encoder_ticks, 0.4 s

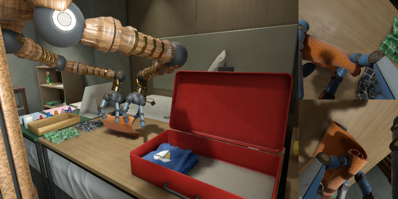R joints 17 79 -105 82 106 -81 -109, 580 37 114, -43 6 -90, -89 13 43, 10, tips 0 -11 177, 126 0 173, 0 19 178, -116 0 177. L joints 44 76 -105 98 92 -94 47, 552 219 113, -43 6 -90, -89 13 43, 12, tips 0 18 179, 116 0 177, 0 -14 176, -116 0 177. Torso joints 397. Base. Camera -184 -768 502, 75 63 -23, 64 -77 -4
2242,2944,848,2981,3250,1129,805,10,0,-11,177,126,0,173,0,19,178,-116,0,177,2554,2912,848,3160,3098,976,2587,12,0,18,179,116,0,177,0,-14,176,-116,0,177,397,0,0,2048

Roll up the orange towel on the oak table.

2239,2900,851,2934,3290,1095,761,0,0,-7,174,129,0,171,0,9,173,-116,0,177,2526,2891,825,3108,3137,946,2567,0,0,10,174,115,0,177,0,-7,173,-116,0,177,396,0,0,2048
